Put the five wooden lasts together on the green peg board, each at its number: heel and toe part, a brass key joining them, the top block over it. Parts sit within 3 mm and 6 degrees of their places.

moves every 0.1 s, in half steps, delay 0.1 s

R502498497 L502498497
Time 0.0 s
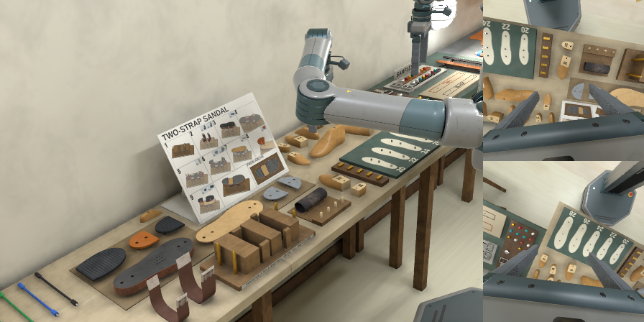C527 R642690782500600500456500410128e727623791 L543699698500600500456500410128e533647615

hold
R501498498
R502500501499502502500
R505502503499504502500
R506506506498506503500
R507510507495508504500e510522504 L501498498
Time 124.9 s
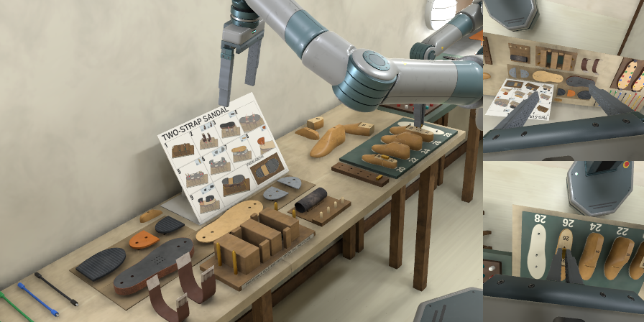C527 R639737761500600500431500427009e708644803 L483629593482598509456500410128e549604534

R501504498
R502508497
R502514497
R502518497
R502516497
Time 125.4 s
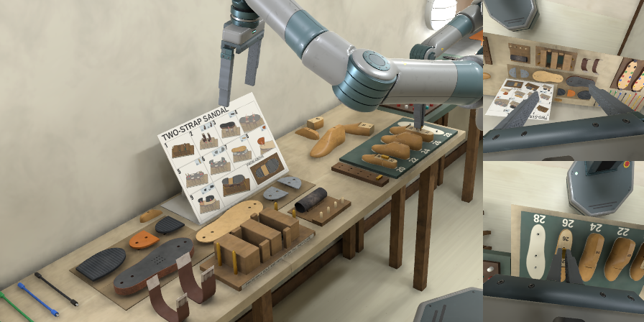C527 R639738761500600500431500427009e708645803 L483629593482598509456500410128e549604534

R501512498
R503506499
hold
hold
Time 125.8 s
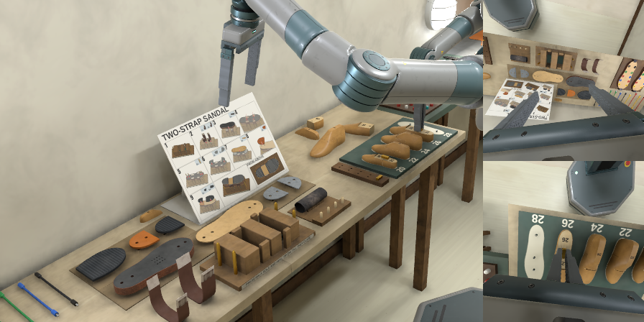C527 R639741760500600500431500427009e707646803 L483629593482598509456500410128e549604534

hold
R503502499500500500512
hold
hold
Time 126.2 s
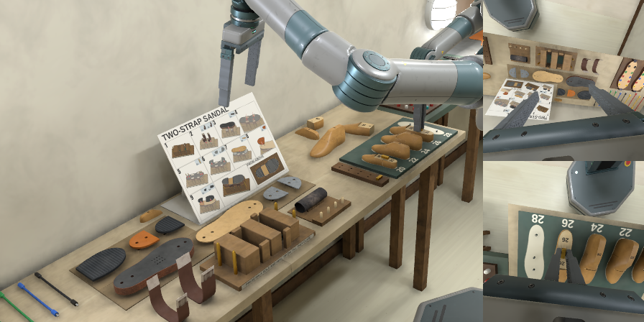C527 R639741760500600500431500427021e707646803 L483629593482598509456500410128e549604534

hold
R503490499
R503474499
R500454500
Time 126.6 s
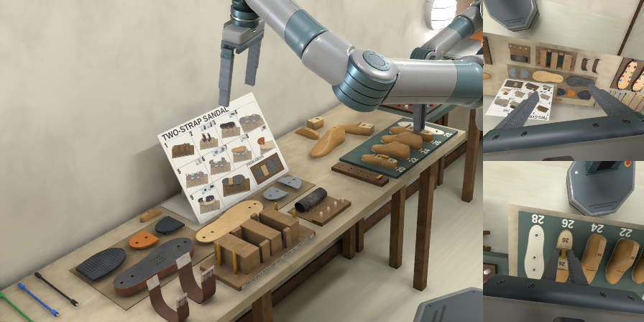C527 R639740760500600500431500427021e707646803 L483629593482598509456500410128e549604534

R497434498
R485434498499498502500
R465452495
R439476493498498503500e443500509
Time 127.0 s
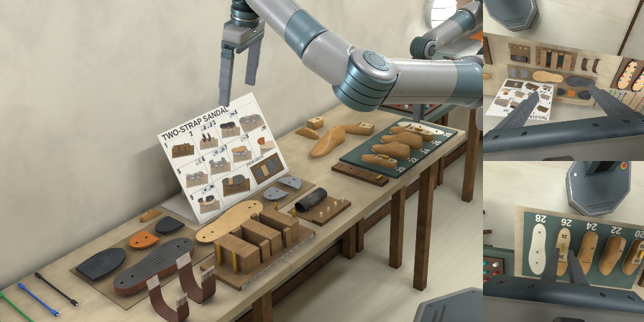C527 R637730760499600500432499427021e709643803 L483629593482598509456500410128e549604534

R410490489499498506500
R381496488500496507507
R352498484499496509500
R333498482498494511505
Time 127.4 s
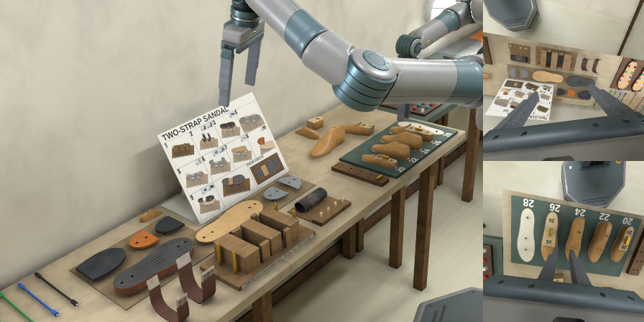C527 R620728759496600499433497426028e696644804 L483629593482598509456500410128e549604534

R324498481498494515500e354520485
R319496480497492517505
R318496479497492520500
R316496478496492521505
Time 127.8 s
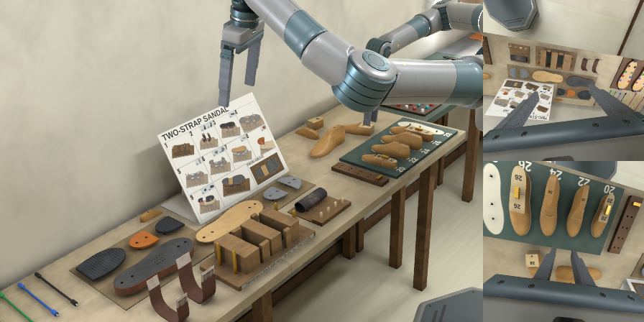C527 R589728755489599497437491423038e671648802 L483629593482598509456500410128e549604534

R316498478496490521500
R317498481496490518500
R317496481496490518500
R318496482497492517500
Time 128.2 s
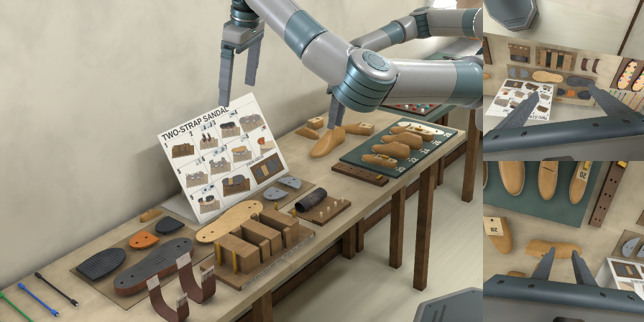C527 R556728751479598493442482420043e649651795 L483629592482598509456500410128e549604534

R321498481497492517500
R335506483498494515500
R352518484499496513500
R380532489500496512500
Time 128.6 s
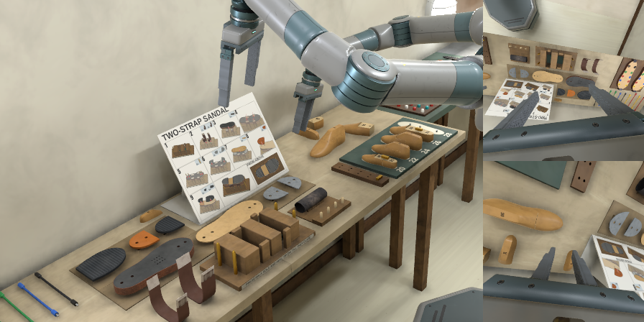C527 R525729748472595489448475418043e628654783 L483629592482598509456500410128e549604534

R408542493
R440544498500498507500
R468534502
R489522503
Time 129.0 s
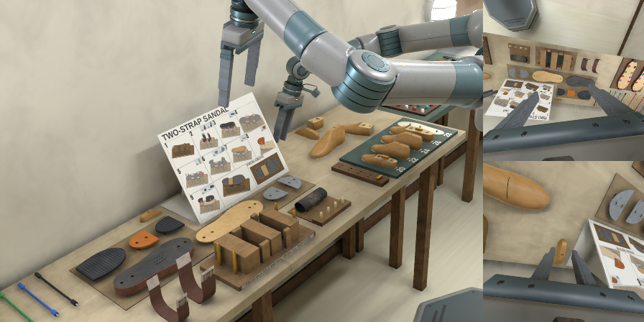C527 R509736746469594488450473418043e614658770 L483630592482598509456500410128e549604534

hold
hold
hold
hold
hold
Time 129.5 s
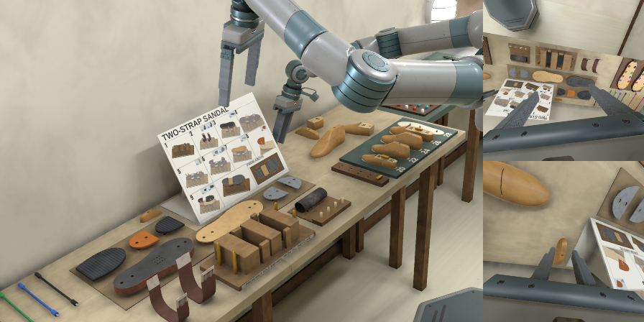C527 R508738746468594488451473417043e613660769 L483629592482598509456500410128e549604534

R503498502
R504498505
hold
hold
hold
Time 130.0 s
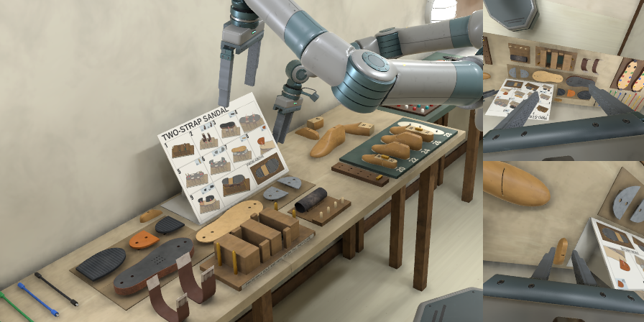C527 R508738746468594488451473417043e614660769 L483629592482598509456500410128e549604534

R496518500
R488538500
R483554497
R483554497500502500500
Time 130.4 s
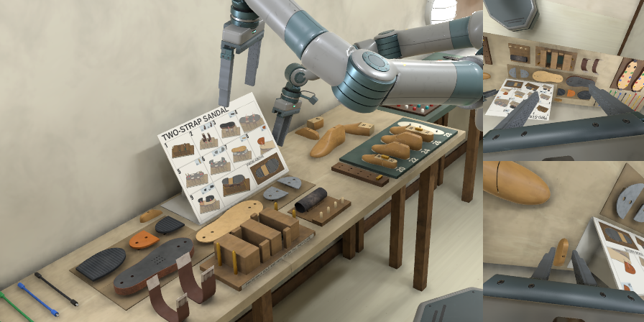C527 R507742746468594488451473417043e613662767 L483629592482598509456500410128e549604534

R489540495
R495520497
R500506500502500501500
hold
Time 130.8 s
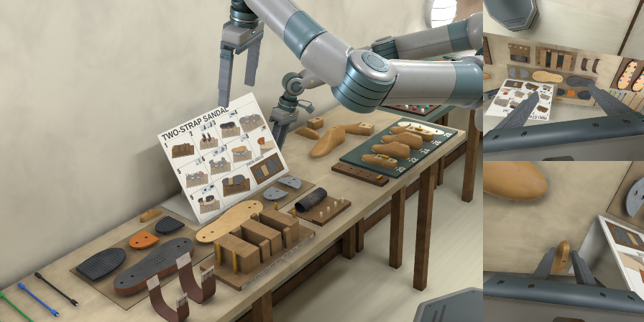C527 R504749746468594488450473418043e610666762 L483630592482598509456500410128e549604534

hold
hold
R503498499500500500497
hold
R503496499500500500497
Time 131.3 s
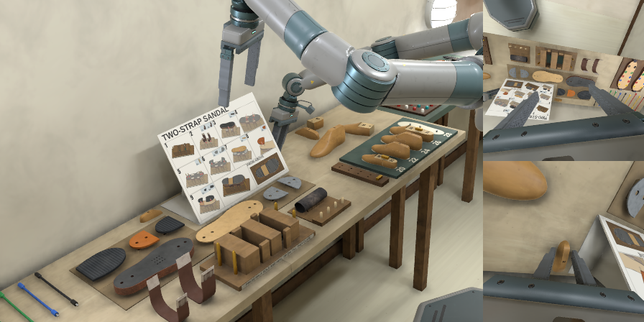C527 R504749746468594489450473418040e609666761 L483629592482598509456500410128e549604534

hold
R503498499500500500497
R504498500
R504498500500500500497
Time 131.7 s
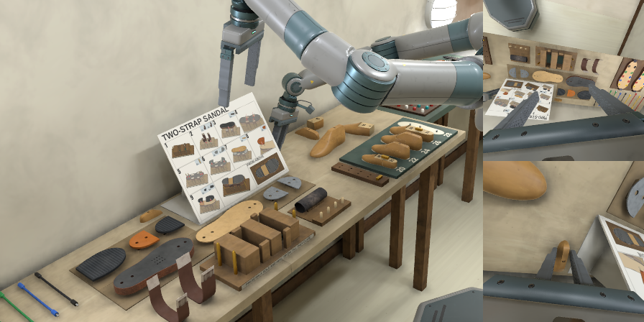C527 R504749745468594489450473418034e609666761 L483629592482598509456500410128e549604534

hold
R503498502500500500497
hold
R503498499499500502497
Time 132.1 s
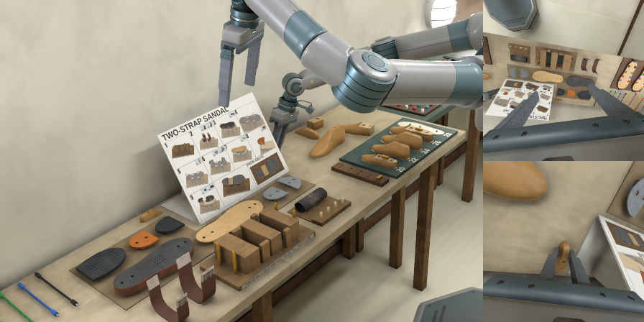C527 R504749746468594489450473418028e609666761 L483629592482598509456500410128e549604534

hold
R503498499500500500497
hold
R506498501
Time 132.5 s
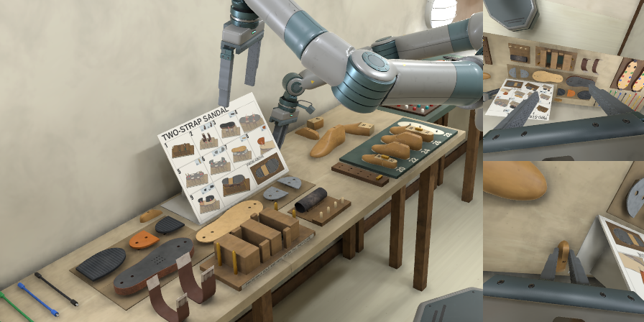C527 R504749746468594489450473418025e610666761 L483629592482598509456500410128e549604534

R513500501
R527500502
R543500503
R557500502
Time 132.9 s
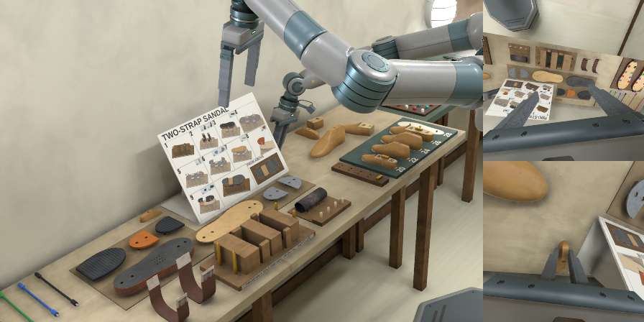C527 R506748745468594489450473418024e611666763 L483630592482598509456500410128e549604534

R570500501500500500497
R573500503
R570500501498500499500
R558502501
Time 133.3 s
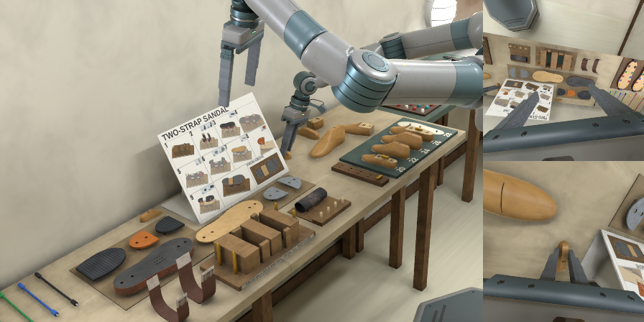C527 R516748746467594489450473417024e620666772 L483629592482598509456500410128e549604534

R542502500
R527502502
R515502502
hold
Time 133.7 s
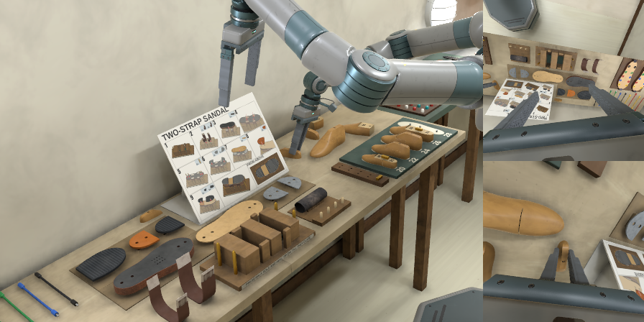C527 R524748746467594489450473418023e626666777 L483629592482598509456500410128e549604534

hold
hold
R504502500500500500519
hold
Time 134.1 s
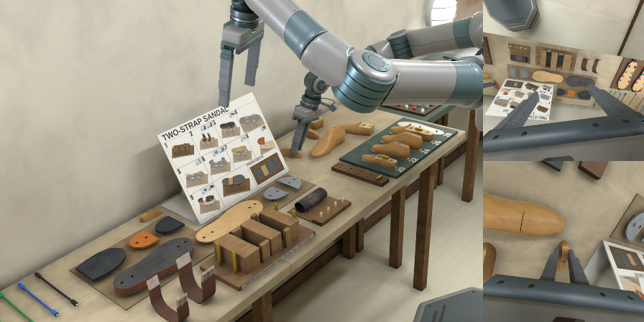C527 R524748746467594489450473418029e626666778 L483629592482598509456500410128e549604534

hold
hold
R506486501
R512470503
R515460507
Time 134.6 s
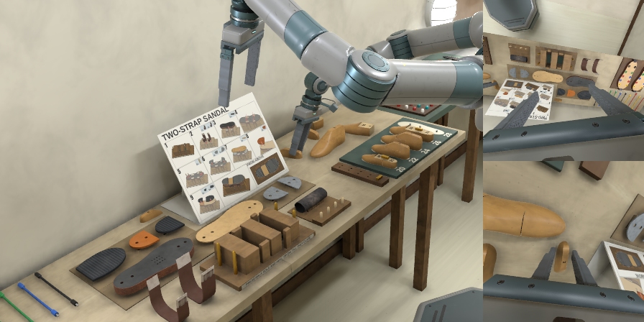C527 R525749746468594489450473418042e626666778 L483629592482598509456500410128e549604534

R511460505500500496500
R503464502504502486500
R497466498508504472500
R495472497512504461500
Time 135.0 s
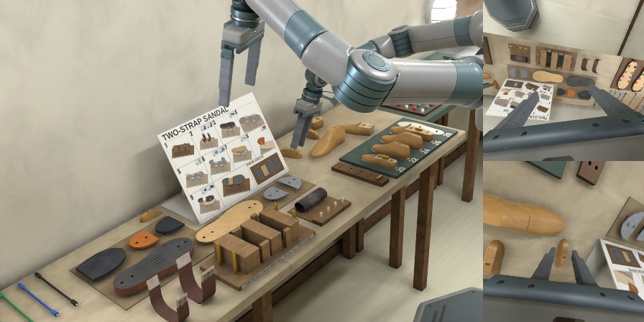C527 R526742747470595489449475418042e626662780 L483629592482598509456500410128e549604534

R493484496517504454500
R497494498514502459500
R499500497510502473500
hold
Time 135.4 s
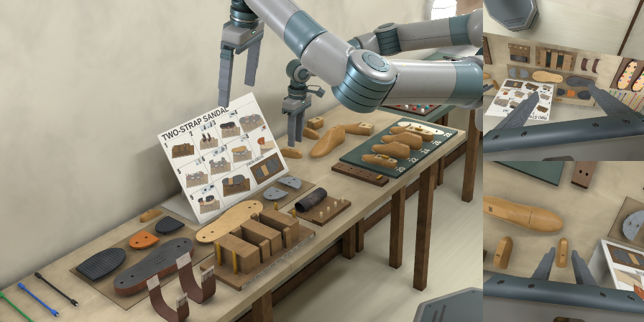C527 R524739746494600498444495417042e611656767 L483630592482598509456500410128e549604534

R504498500502500497500
hold
hold
hold
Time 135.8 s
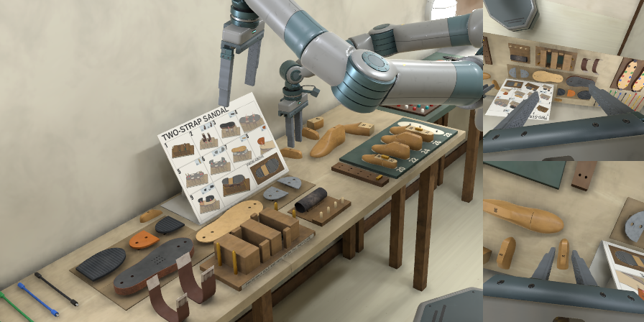C527 R525739746500600500443500418042e607655763 L483629593482598509456500410128e549604534

hold
hold
R502504501500494500500
R500512500500490500500
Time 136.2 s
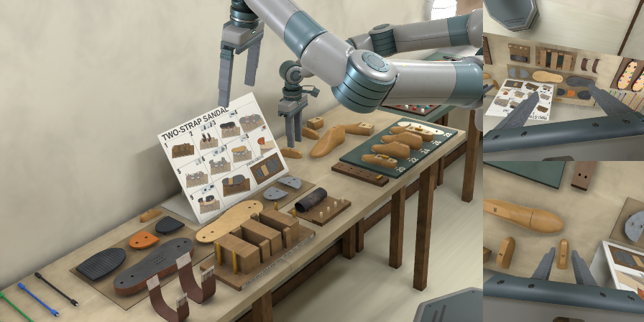C527 R524739746500600500443500418042e607655763 L483630592482598509456500410128e549604534

R501526498500490500500
R501538498500492500500
R503550499
R503554499
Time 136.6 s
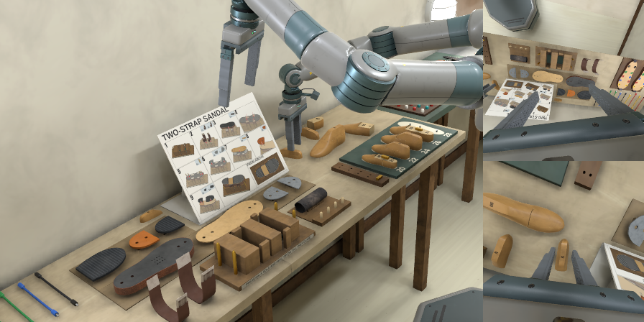C527 R524743746500600500448500415042e606657761 L483629592482598509456500410128e549604534

R502540501
R502522501
hold
R504500500502500501496
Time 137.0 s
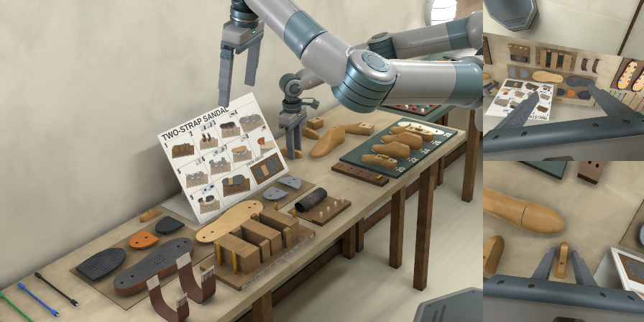C527 R524751746500600500449500414042e606661759 L483629592482598509456500410128e549604534

hold
R504498500500500500496
R502498501
R502498501499500502496
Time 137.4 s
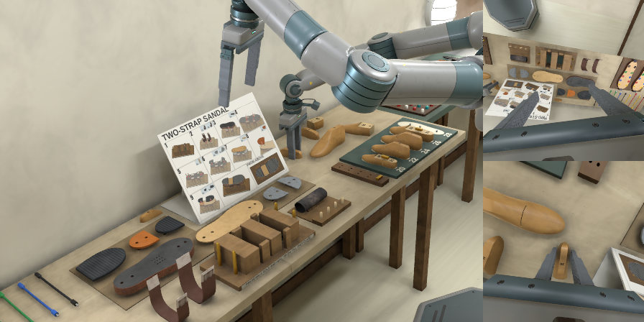C527 R524752746500600500449500414034e606662759 L483629592482598509456500410128e549604534

hold
R503498499500500500496
R503498499
R503494499500500500496
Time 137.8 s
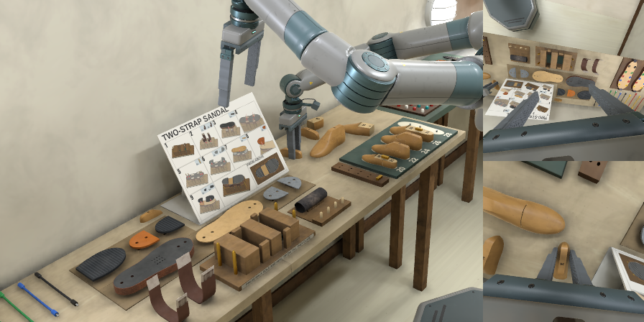C527 R524752746500600500449500414031e606662759 L483629592482598509456500410128e549604534

R503482502
R503462502
R506430501
R512406500
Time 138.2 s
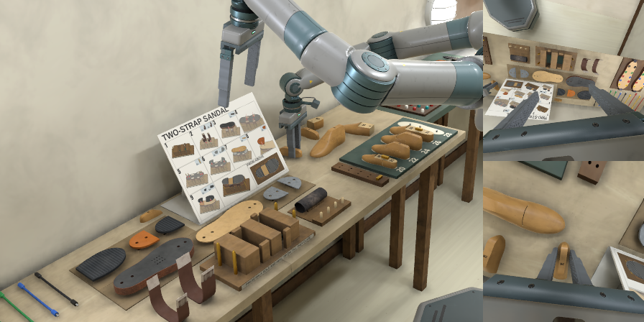C527 R524749746500600500449500414030e606660760 L483630592482598509456500410128e549604534

R529406502
R550424503498502499500
R580456507498504499500
R607478509498506499500
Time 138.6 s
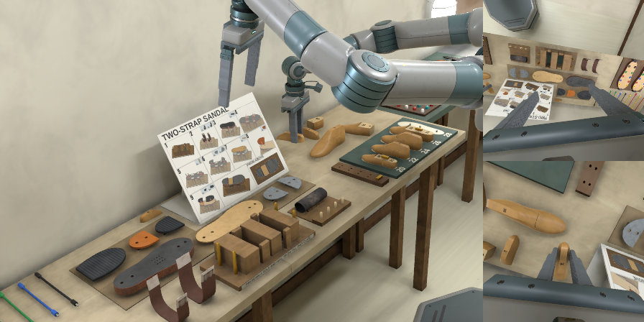C527 R528734746499600500448500414030e610652768 L483629592482598509456500410128e549604534

R636494511498506499500
R661498512498508499500
R676500515499508497500
R684500514499510497500
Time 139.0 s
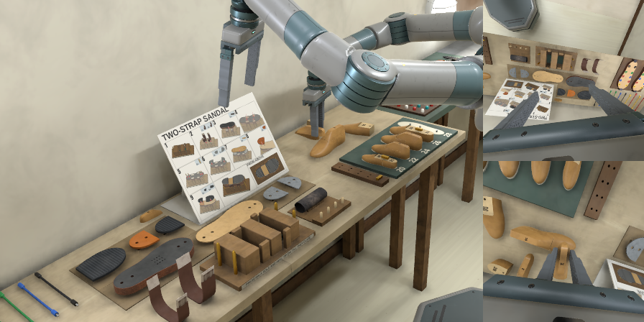C527 R549732748499600500445500416030e627651783 L483629592482598509456500410128e549604534

R685502513499512497500e636494569
R685502513499514497500e643492562
R686502514498514496500e646490552
R686502514498514496500e651490544
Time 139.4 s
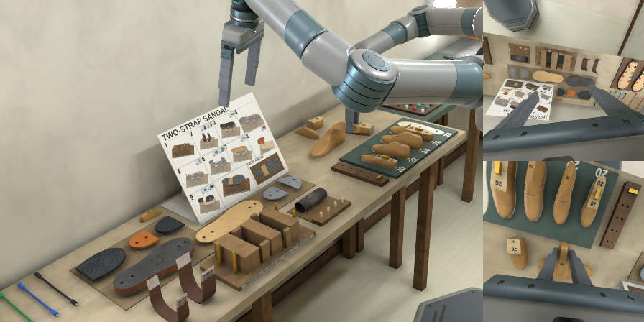C527 R580732750499600501440500420030e651650797 L483629592482598509456500410128e549604534

R686502514498512499500e658486534
R685500513498512499500
R676500512499510497500
R661500510499508497500
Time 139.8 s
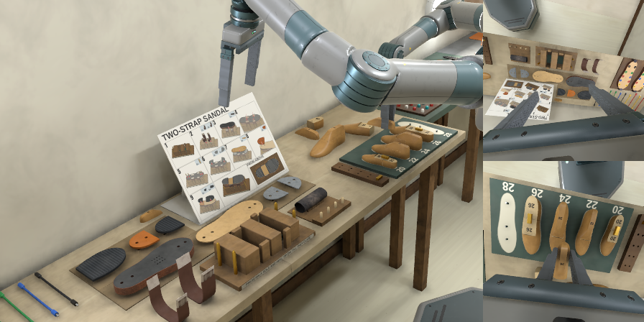C527 R612732753499600500434499425030e680647804 L483629593482598509456500410128e549604534

R636500508499506497500
R611502507
R577508505500504500500
R550514503
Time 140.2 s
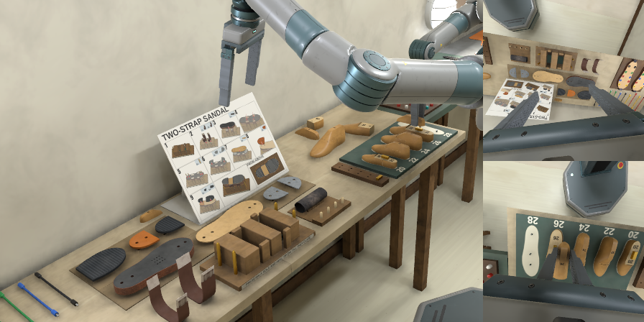C527 R638732755500600500431500428030e705644803 L483629593482598509456500410128e549604534

R527518502
R512520500
R503518499
R501514498
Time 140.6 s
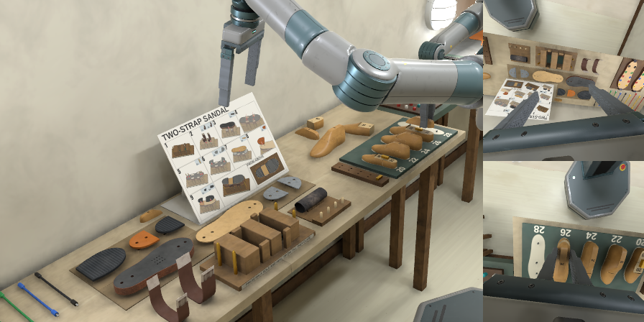C527 R644735756499600500430500429030e711643802 L483629593482598509456500410128e549604535

hold
hold
hold
hold
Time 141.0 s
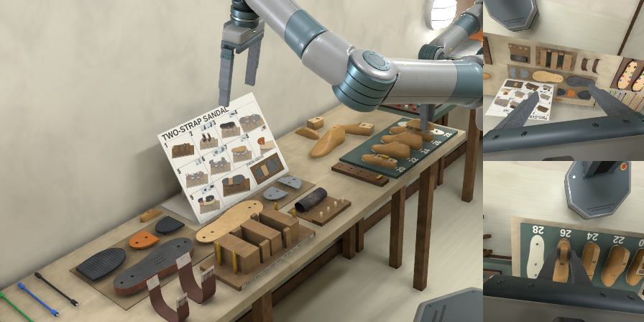C527 R644737755500600500430500429030e710644802 L483629593482598509456500410128e549604534

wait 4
R498504499
R498510499500502500500
R499516497
R502518497
R504516498
